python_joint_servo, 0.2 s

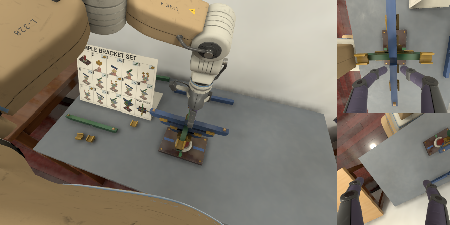R joints 136 39 -114 111 -84 34 95, 353 -295 422, -1 0 -100, 49 87 0, 126, tips 0 -74 146, 0 74 147. L joints 103 -3 -115 79 -68 18 -3, 396 71 237, -3 2 -100, 100 8 -3, 27, tips 0 22 146, 0 -22 147. Torso joints 601. Base. Head 23 54. Camera 84 26 700, 53 23 -82, 39 -92 0
right.servo_j([2.366, 0.673, -1.996, 1.929, -1.468, 0.594, 1.665])
right.gripper.move(0.126)
right.move_thumb(0.000, -0.074, 0.146)
right.move_index(0.000, 0.074, 0.147)
left.servo_j([1.796, -0.048, -1.999, 1.387, -1.195, 0.317, -0.048])
left.gripper.move(0.027)
left.move_thumb(0.000, 0.022, 0.146)
left.move_index(0.000, -0.022, 0.147)
torso.move(0.601)
base.move(0.000, 0.000, 0.000)
head.move(0.398, 0.951)

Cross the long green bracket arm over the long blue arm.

right.servo_j([2.366, 0.671, -1.996, 1.929, -1.468, 0.594, 1.667])
left.servo_j([1.835, 0.069, -1.980, 1.508, -1.213, 0.307, -0.053])
left.gripper.move(0.031)
left.move_thumb(0.000, 0.024, 0.146)
left.move_index(0.000, -0.023, 0.147)
